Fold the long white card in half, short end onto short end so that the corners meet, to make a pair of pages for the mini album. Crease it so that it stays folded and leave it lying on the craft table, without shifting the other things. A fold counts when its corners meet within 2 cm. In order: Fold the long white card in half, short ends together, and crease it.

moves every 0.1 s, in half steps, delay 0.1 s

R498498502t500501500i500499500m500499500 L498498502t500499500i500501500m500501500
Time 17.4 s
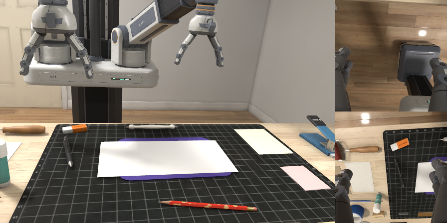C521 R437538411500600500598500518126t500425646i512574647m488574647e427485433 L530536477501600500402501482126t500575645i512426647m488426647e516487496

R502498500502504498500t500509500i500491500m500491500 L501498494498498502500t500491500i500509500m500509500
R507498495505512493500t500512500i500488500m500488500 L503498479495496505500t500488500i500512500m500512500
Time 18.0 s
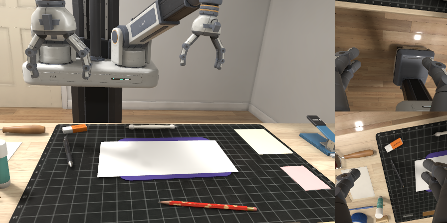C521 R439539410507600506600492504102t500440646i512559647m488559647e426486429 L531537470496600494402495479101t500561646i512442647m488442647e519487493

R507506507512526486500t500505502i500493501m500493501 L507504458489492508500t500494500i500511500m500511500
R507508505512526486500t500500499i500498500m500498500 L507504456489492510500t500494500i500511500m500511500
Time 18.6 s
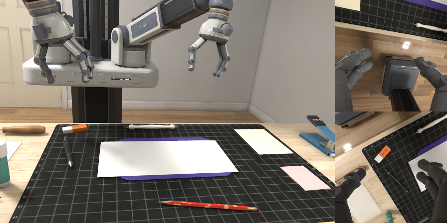C521 R443542411527595515593478470076t500454646i512547647m488547647e418491425 L534539454486597482406481470066t500547646i512464647m488464647e528490484

R515514493516532483500t500488499 L510512450487490510500t500491500i500505500m500505500
R515516491516532483500 L510512450486490510500t500490500i500504500m500504500
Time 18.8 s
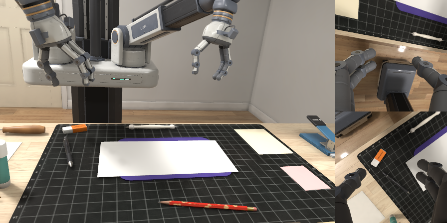C521 R444544411533593517589476462089t500446646i512553647m488553647e417493424 L535540450484596478408478468057t500543646i512468647m488468647e529490483

R516516489516532483500 L510514448486490510500t500489500
R518518485515532481500i500501500m500501500 L510514448486490510500t500493498i500508498m500508498
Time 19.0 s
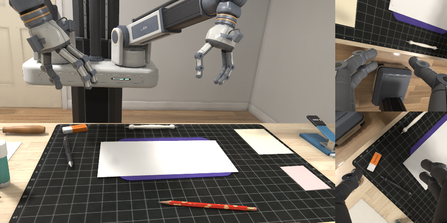C521 R446545410540590518582473450097t500442646i512556646m488556646e415496423 L536542444481595473410473466050t500537646i512470647m488470647e532492480

R519518483515534481500 L510516448487490510500t500497500i500501500m500501500
R521518480516534483500 L510516448487488510500t500498500i500499500m500499500
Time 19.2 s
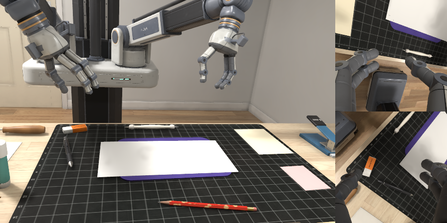C521 R448547408548586517574471439098t500442646i512557646m488557646e413499421 L537544438479592468412468464041t500532645i512473646m488473646e534495477

R523520478516534483500 L510518448487488510500
R522520476513532482500 L510518448486490510500
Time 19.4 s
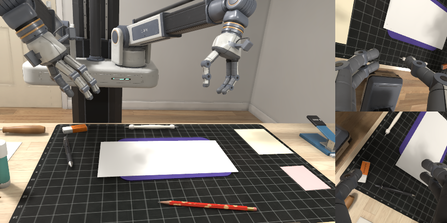C521 R451550406555582516564471429098t500442646i512557646m488557646e411503420 L538546433477590464415463462042t500531646i512472647m488472647e536497475

R524522476513532482500 L510520450486490510500
R524520474516532483500 L510520452486490510500
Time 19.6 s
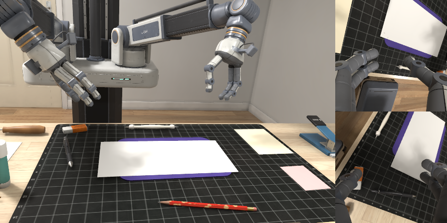C521 R453552403562578513554471421098t500442646i512557646m488557646e410508419 L539548427475587458418458461042t500531646i512471647m488471647e538501472

R524522474516532483500 L510520452487490510500
R524522472514532484500 L510520452487490510500
